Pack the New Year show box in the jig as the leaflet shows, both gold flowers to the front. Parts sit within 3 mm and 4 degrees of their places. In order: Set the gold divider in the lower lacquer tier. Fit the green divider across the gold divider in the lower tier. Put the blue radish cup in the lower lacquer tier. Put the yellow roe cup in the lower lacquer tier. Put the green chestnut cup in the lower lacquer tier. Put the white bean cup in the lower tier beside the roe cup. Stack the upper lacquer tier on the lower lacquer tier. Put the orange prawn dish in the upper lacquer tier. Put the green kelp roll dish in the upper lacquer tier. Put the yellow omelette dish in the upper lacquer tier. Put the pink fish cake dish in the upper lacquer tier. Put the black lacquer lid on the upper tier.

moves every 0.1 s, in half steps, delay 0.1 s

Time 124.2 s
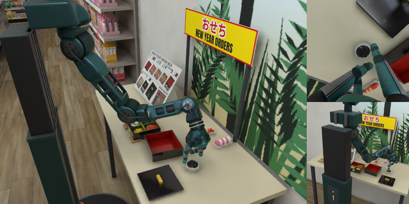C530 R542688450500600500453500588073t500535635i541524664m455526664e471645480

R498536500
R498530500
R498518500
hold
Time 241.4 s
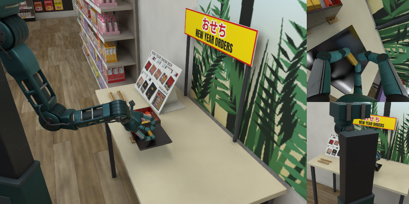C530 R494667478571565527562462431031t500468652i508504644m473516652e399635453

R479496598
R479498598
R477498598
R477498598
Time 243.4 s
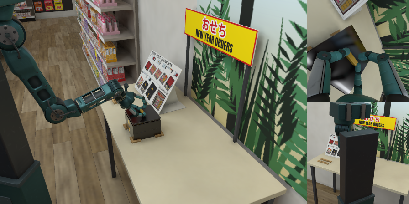C530 R483671527571565528562462431032t500468652i508505645m473516652e396635466

R498508500m520487491
R498508500t500516494m520487491
Rm520487491
Rm520487491
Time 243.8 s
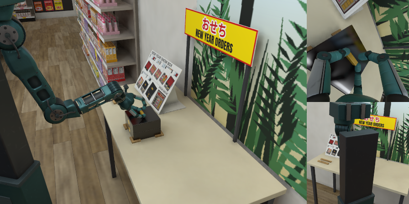C530 R483673528571565528562462432032t500468652i508505645m473516652e396635466

R500500500m519487491
Rm519487491
Rm519487491
Rt500512496m515490494
Rt500504499m505496499
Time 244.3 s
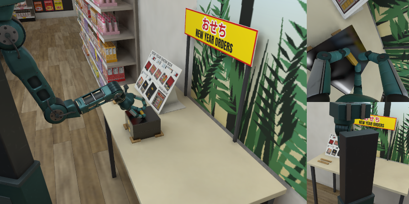C530 R483673528571565528562462432032t500468652i508505645m473516653e396635466

Rt500499500m499500500
Rt500499500i501501500
R500502500t500499500i502501501m499501500
Rt500498500i503502501m498501500
Rt500494500i509505503m495503500
Rt500491499i518510505m493504499
Rt500494500i519511506m496502500
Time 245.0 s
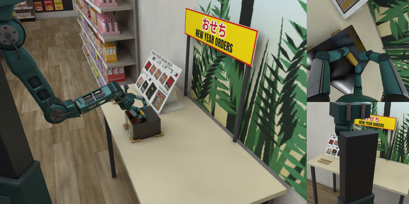C530 R483673528571565528562462432040t500464652i512507646m470518653e396635466

Rt500495501i516509505
Rt500497501i510506503
hold
Rt500496501
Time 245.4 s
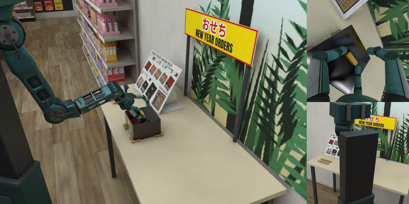C530 R483673527571564528562462431061t500460652i531518652m465520653e396635466

hold
hold
R500484500
R500466500
R502456500500500500500t500501500
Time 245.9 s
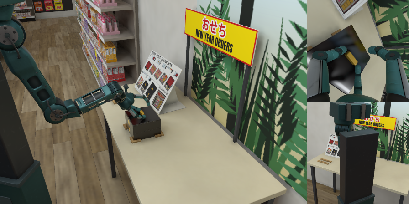C530 R483671527571565528562462431064t500457653i533519652m466520653e396635466

R496456497t500504500
R480456485504500503500
R459458472506498503500
R443454460509494505500
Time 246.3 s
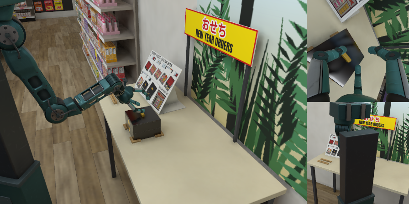C530 R481662526570565529562463431063t500459653i533519652m466520653e396635466

R435450455513492506500
R434448453513494506500
R435448455513494506500
R444456462511494506500
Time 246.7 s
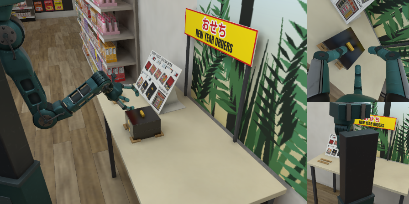C530 R468651517566565537567471431062t500460653i533519652m466520653e386637459

R456466470507496505500
R476480483
hold
R500500500
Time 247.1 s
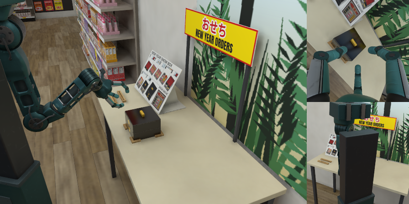C530 R458644510563564543570478432062t500460653i533519652m466520653e381638457

hold
hold
hold
hold
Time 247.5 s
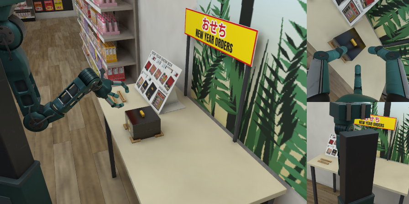C530 R458644510563565543570478432062t500460653i533519652m466520653e381638457

hold
hold
hold
hold
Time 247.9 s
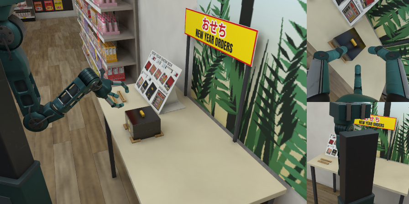C530 R458644510563565543570478432062t500460653i533519652m466520653e381638457

hold
hold
hold
hold
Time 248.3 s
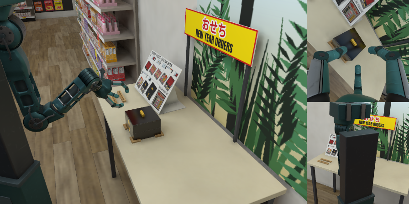C530 R458644510563565543570478432062t500460653i533519652m466520653e381638457

done
